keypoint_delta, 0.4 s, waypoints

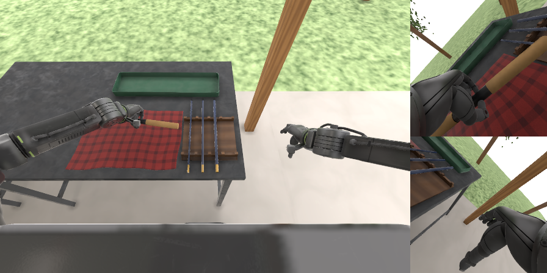R 296 553 303, 0 100 0, -1 0 100, 81, tips 13 -10 103, 18 89 104, 3 90 105, -11 90 102, -24 88 86. L -266 584 418, 0 100 0, -15 0 -99, 8, tips 15 -24 90, 15 -52 92, 5 -38 53, -8 -34 48, -18 -34 43. Base. Head 0 59. Camera 665, 0 86 51, 100 0 0

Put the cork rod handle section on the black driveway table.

R500500500500500500499499500t500500500i500500500m500500500r500500500l500500500 L456529504504501509495500493t499495498i501507497m500500500r500500500l500499499 B500500500
